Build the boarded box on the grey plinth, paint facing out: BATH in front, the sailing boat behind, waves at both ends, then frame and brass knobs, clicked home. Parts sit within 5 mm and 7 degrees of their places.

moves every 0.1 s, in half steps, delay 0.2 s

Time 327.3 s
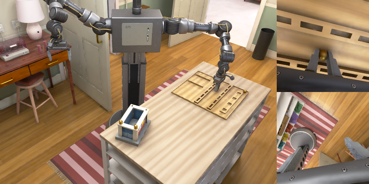C537 R385704598500600500400500493110e367618656 L663782632500600500435500424021e665680683

L445430471
L438450468
L433468465
L431476464
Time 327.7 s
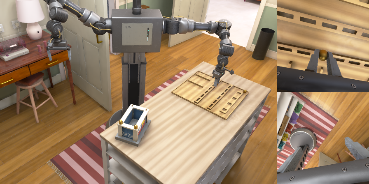C537 R384704598500600500400500493110e367618656 L657768629500600500435500424021e665679685

L429482463
L427486462
Re503498499 L426490461e492482428
L426492461e487478421
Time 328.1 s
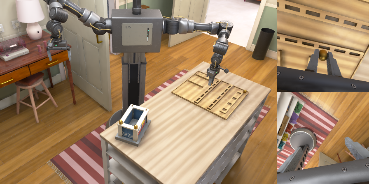C537 R385704598500600500400500493110e367618656 L643762622500600500435500424021e665677674

L428492460
L427494462
L426492464e476478420
L427490462e471470417
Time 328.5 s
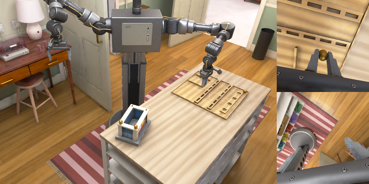C537 R384704598500600500400500493110e367618656 L628760614500600500435500424021e663673659

L427490462e465474416
L426492461e462478417
L426494461e458476420
L427492462e448466419
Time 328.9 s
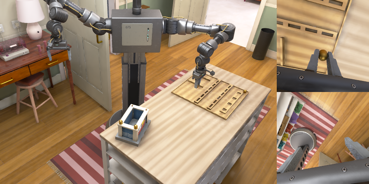C537 R385704598500600500400500493110e367618656 L614758606500600500435500424021e657669642

L429492463e448468426
L427490462e445476428
L427492462e443484432
L427492462e443486436
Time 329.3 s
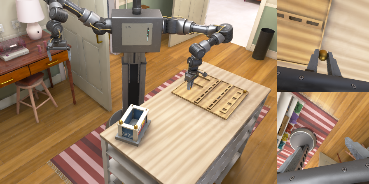C537 R384704598500600500400500493110e367618656 L599756599500600500435500424021e647663626

L427494462e437484440
L427492462e437486444
L427490462
L426490461
